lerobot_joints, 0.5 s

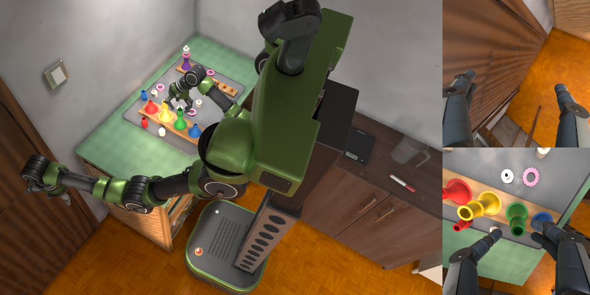R joints 10 -7 123 18 -79 154, 461 -250 152, 0 0 -100, -94 -33 0, 47, tips 0 -33 146, 12 32 147, -12 32 147. L joints 12 36 64 0 -111 0, 706 354 145, 47 10 -88, -86 -18 -48, 126, tips 0 75 145, 12 -74 147, -12 -74 147. Torso joints 718. Base. Camera 4 596 1325, 14 -53 -84, -92 -39 9
{"right_j1.pos": 9.5, "right_j2.pos": -7.3, "right_j3.pos": 122.7, "right_j4.pos": 18.2, "right_j5.pos": -79.3, "right_j6.pos": 153.6, "right_grip.pos": 37, "right_thumb_x.pos": 0.0, "right_thumb_y.pos": -32.6, "right_thumb_z.pos": 145.6, "right_index_x.pos": 11.5, "right_index_y.pos": 31.6, "right_index_z.pos": 146.8, "right_middle_x.pos": -11.5, "right_middle_y.pos": 32.0, "right_middle_z.pos": 146.9, "left_j1.pos": 12.0, "left_j2.pos": 35.5, "left_j3.pos": 64.1, "left_j4.pos": -0.1, "left_j5.pos": -110.7, "left_j6.pos": -0.1, "left_grip.pos": 100, "left_thumb_x.pos": 0.0, "left_thumb_y.pos": 75.2, "left_thumb_z.pos": 145.4, "left_index_x.pos": 11.5, "left_index_y.pos": -74.1, "left_index_z.pos": 146.5, "left_middle_x.pos": -11.5, "left_middle_y.pos": -74.1, "left_middle_z.pos": 146.5, "t1.pos": 717.7, "forward.pos": 0.0, "left.pos": 0.0, "turn_left.pos": 0.0}

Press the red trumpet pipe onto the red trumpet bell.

{"right_j1.pos": 3.1, "right_j2.pos": 3.9, "right_j3.pos": 114.2, "right_j4.pos": 15.4, "right_j5.pos": -80.9, "right_j6.pos": 158.2, "right_grip.pos": 38, "right_thumb_x.pos": 0.0, "right_thumb_y.pos": -32.4, "right_thumb_z.pos": 145.2, "right_index_x.pos": 11.5, "right_index_y.pos": 31.8, "right_index_z.pos": 146.7, "right_middle_x.pos": -11.5, "right_middle_y.pos": 32.1, "right_middle_z.pos": 146.8, "left_j1.pos": 12.0, "left_j2.pos": 35.6, "left_j3.pos": 64.0, "left_j4.pos": -0.1, "left_j5.pos": -110.7, "left_j6.pos": -0.1, "left_grip.pos": 100, "left_thumb_x.pos": 0.0, "left_thumb_y.pos": 75.2, "left_thumb_z.pos": 145.4, "left_index_x.pos": 11.5, "left_index_y.pos": -74.1, "left_index_z.pos": 146.5, "left_middle_x.pos": -11.5, "left_middle_y.pos": -74.1, "left_middle_z.pos": 146.5, "t1.pos": 717.7, "forward.pos": 0.1, "left.pos": -0.1, "turn_left.pos": 0.0}
